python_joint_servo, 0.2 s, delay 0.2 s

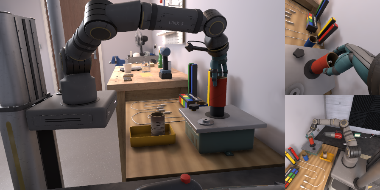R joints 58 62 73 75 -30 57 -52, 576 -61 228, 0 0 -100, 61 79 0, 47, tips 13 10 105, 18 69 105, 3 69 105. Torso joints 560. Base. Camera 334 -767 365, -4 97 -24, 100 2 -5
arm.servo_j([1.020, 1.078, 1.280, 1.315, -0.515, 0.992, -0.912])
arm.gripper.move(0.047)
arm.move_thumb(0.013, 0.010, 0.105)
arm.move_index(0.018, 0.069, 0.105)
arm.move_middle(0.003, 0.069, 0.105)
torso.move(0.560)
base.move(0.000, 0.000, 0.000)

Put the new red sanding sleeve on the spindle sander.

arm.servo_j([1.023, 1.131, 1.241, 1.359, -0.546, 0.915, -0.930])
arm.gripper.move(0.033)
arm.move_thumb(0.013, 0.014, 0.105)
arm.move_index(0.018, 0.066, 0.105)
arm.move_middle(0.003, 0.067, 0.105)
